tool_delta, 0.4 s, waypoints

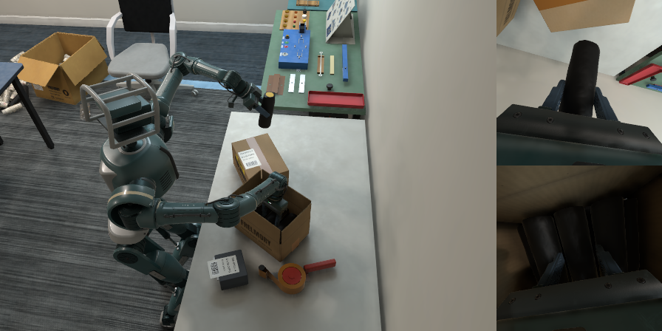R 41 1397 990, -12 98 -13, -73 0 68, 60. L 37 1111 1348, 67 74 -3, 5 0 100, 51. Base. Camera 1496, -3 73 68, 100 4 0

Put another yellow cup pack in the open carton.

R499500491500499500501 L500500500500500500498 B500500500
